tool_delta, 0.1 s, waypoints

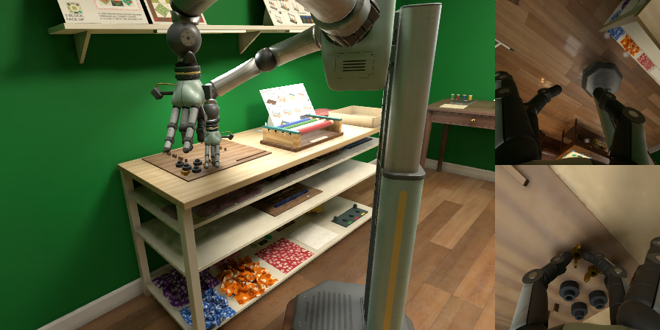R -173 476 1381, 0 100 -4, -1 -4 -100, 14, tips 0 -17 145, 23 103 129, 0 15 147, -23 100 132. L -140 204 765, 0 100 0, 26 0 97, 50, tips 0 35 145, 23 -98 133, 0 -33 147, -23 -99 133. Base. Camera 503, -2 34 94, 100 5 0

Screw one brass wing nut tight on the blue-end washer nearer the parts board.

R500500499500500500486t500509496i500494505m500485494r500497503 L500500500500500500501t500500500i500496497m500500500r500496497 B500500500
